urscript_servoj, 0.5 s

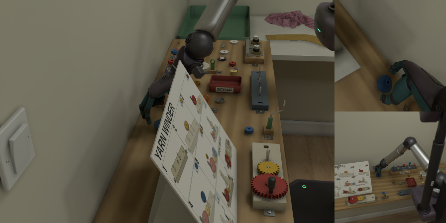R joints -24 66 16 76 90 -18 -91, 613 353 45, 0 0 -100, 94 34 0, 69, tips 15 5 124, 23 89 126, 6 89 125, -10 40 66, -21 39 60. Torso joints 810. Base. Camera 407 1445 673, 15 -86 -48, -99 -15 -3
servoj([-0.4116, 1.1568, 0.2789, 1.3211, 1.5726, -0.3074, -1.5864])
rq_move(73)
set_thumb([0.015, 0.005, 0.124])
set_index([0.023, 0.089, 0.126])
set_middle([0.006, 0.089, 0.125])
set_ring([-0.010, 0.040, 0.066])
set_little([-0.021, 0.039, 0.060])
set_torso([0.810])
set_base([0.000, 0.000, 0.0000])

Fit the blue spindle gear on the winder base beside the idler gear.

servoj([-0.4309, 1.1960, 0.2474, 1.3040, 1.4888, -0.2866, -1.4859])
set_index([0.023, 0.088, 0.126])
set_ring([-0.010, 0.039, 0.066])
set_little([-0.022, 0.039, 0.059])
